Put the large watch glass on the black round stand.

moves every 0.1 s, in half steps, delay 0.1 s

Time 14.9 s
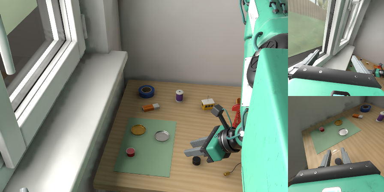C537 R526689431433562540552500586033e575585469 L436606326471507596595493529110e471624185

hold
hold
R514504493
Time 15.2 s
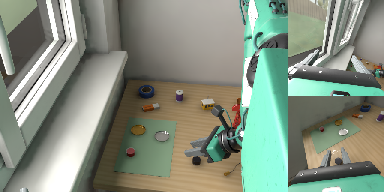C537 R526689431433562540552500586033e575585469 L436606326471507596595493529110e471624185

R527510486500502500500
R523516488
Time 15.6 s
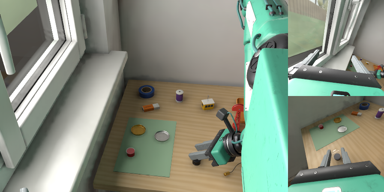C537 R530692429433562541552500585033e573589469 L436606326471507596595493529110e471624185

R504514498
R504508500
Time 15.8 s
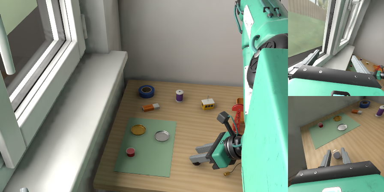C537 R530694428433562541552500585033e571591469 L436606326471507596595493529110e471624185

R504504498
R501502497
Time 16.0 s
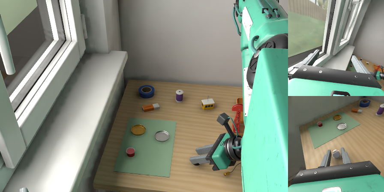C537 R530695429433562541552500585033e571592469 L436606326471507596595493529110e471624185

hold
hold
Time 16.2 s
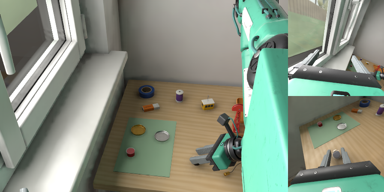C537 R530695429433562541552500585033e571593469 L436606326471507596595493529110e471624185

R502498499500500500500
hold
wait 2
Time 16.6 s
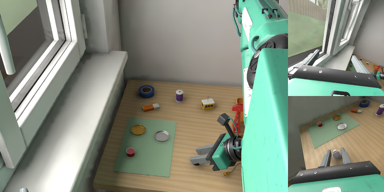C537 R531695429433562541552500585033e571593469 L436606326471507596595493529110e471624185

R501500497500500500509
hold
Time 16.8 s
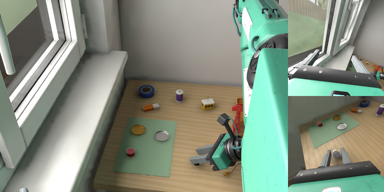C537 R531695429433562541552500585033e571593469 L436606326471507596595493529110e471624185

hold
R502498499
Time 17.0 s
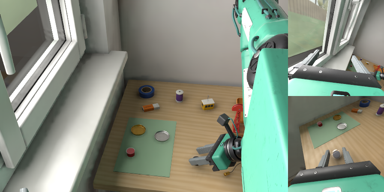C537 R530695428433562541552500585042e571593469 L436606326471507596595493529110e471624185

R505486497
R511456492
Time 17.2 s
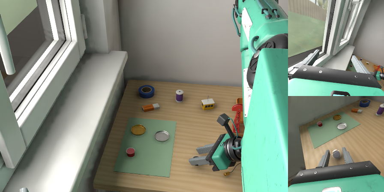C537 R530695429433562541552500585042e571593469 L436606326471507596595493529110e471624185

R524434485
R537432476
